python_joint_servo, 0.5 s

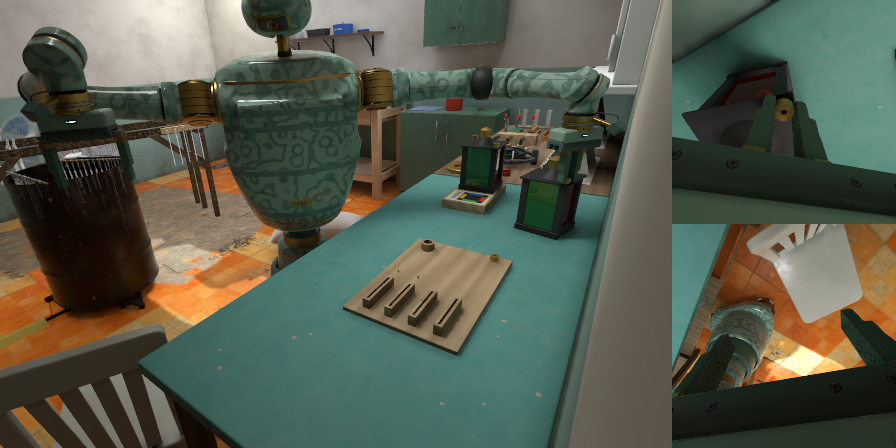R joints 119 77 -91 112 152 -134 87, 403 -395 293, 0 0 -100, 0 -100 0, 110. L joints 111 91 -103 78 125 -108 26, 373 646 170, 0 0 -100, 8 -100 0, 19. Torso joints 304. Base. Camera 1161 -57 477, -90 14 -41, 17 98 -6
right.servo_j([2.084, 1.341, -1.595, 1.962, 2.646, -2.338, 1.515])
right.gripper.move(0.110)
left.servo_j([1.937, 1.582, -1.802, 1.355, 2.182, -1.893, 0.461])
left.gripper.move(0.019)
torso.move(0.304)
base.move(0.000, 0.000, 0.000)

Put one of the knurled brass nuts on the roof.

right.servo_j([2.084, 1.340, -1.595, 1.962, 2.646, -2.338, 1.516])
left.servo_j([1.869, 1.579, -1.737, 1.352, 2.181, -1.893, -0.588])
left.gripper.move(0.000)
